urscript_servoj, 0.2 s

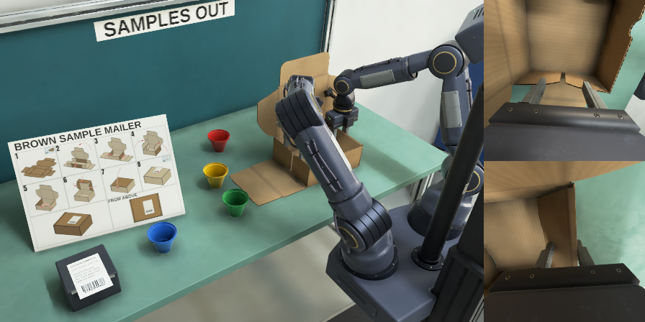R joints -39 33 -21 94 -10 63 26, 455 -79 63, 0 -2 -100, -1 -100 2, 42. L joints 5 28 34 94 -35 75 -49, 450 120 97, 0 0 -100, -100 -1 0, 71. Torso joints 425. Base. Camera -479 917 923, 68 -44 -59, -53 -85 2
servoj([-0.6855, 0.5781, -0.3727, 1.6400, -0.1697, 1.0919, 0.4549]) # right
rq_move(158) # right
servoj([0.0816, 0.4938, 0.5952, 1.6473, -0.6069, 1.3071, -0.8501]) # left
rq_move(90) # left
set_torso([0.425])
set_base([0.000, 0.000, 0.0000])

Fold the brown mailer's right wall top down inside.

servoj([-0.6900, 0.6106, -0.3864, 1.6554, -0.1964, 1.0708, 0.4711]) # right
rq_move(165) # right
servoj([0.0876, 0.5010, 0.5909, 1.6621, -0.6098, 1.2875, -0.8470]) # left
rq_move(88) # left
set_torso([0.424])
set_base([0.000, 0.000, 0.0002])
